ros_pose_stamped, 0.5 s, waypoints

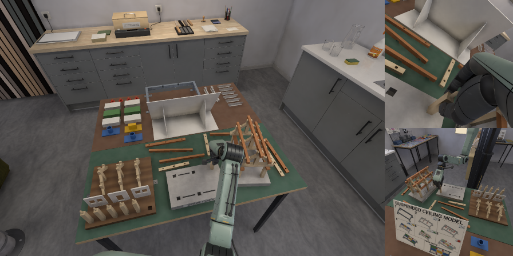R 548 360 88, 2 4 -100, 61 79 5, 3, tips 20 40 148, 21 71 150, 8 54 76, -14 52 67. Base. Head 44 45. Camera 87 56 863, 50 49 -71, 70 -71 0
pose: {position: {x: 0.5483, y: 0.3604, z: 0.0881}, orientation: {x: 0.324, y: 0.946, z: 0.023, w: 0.004}}
gripper: {position: 0.0033}
thumb: {thumb_x: 0.0195, thumb_y: 0.0404, thumb_z: 0.1482}
index: {index_x: 0.0213, index_y: 0.0713, index_z: 0.1500}
middle: {middle_x: 0.0083, middle_y: 0.0543, middle_z: 0.0762}
ring: {ring_x: -0.0136, ring_y: 0.0517, ring_z: 0.0671}
base: {forward: 0.0000, left: 0.0000, turn_left: 0.000}
head: {pan: 0.775, tilt: 0.793}

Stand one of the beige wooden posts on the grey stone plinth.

pose: {position: {x: 0.5481, y: 0.3603, z: 0.0861}, orientation: {x: 0.324, y: 0.946, z: 0.022, w: 0.003}}
gripper: {position: 0.0106}
thumb: {thumb_x: 0.0196, thumb_y: 0.0346, thumb_z: 0.1483}
index: {index_x: 0.0203, index_y: 0.0778, index_z: 0.1501}
middle: {middle_x: 0.0082, middle_y: 0.0534, middle_z: 0.0767}
ring: {ring_x: -0.0136, ring_y: 0.0508, ring_z: 0.0677}
